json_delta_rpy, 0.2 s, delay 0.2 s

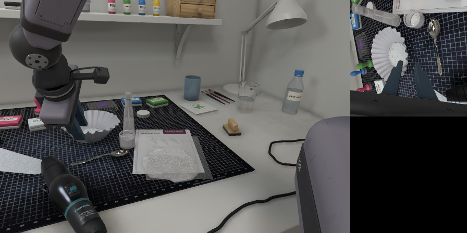R 608 -223 71, 24 -53 -81, -34 74 -58, 28. Camera 209 214 356, 30 -87 -40, -93 -35 5

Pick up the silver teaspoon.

{"arm": {"position": {"x": 3.3, "y": -4.2, "z": -8.6}, "rotation": {"roll": -0.4, "pitch": -0.4, "yaw": 0.5}}}
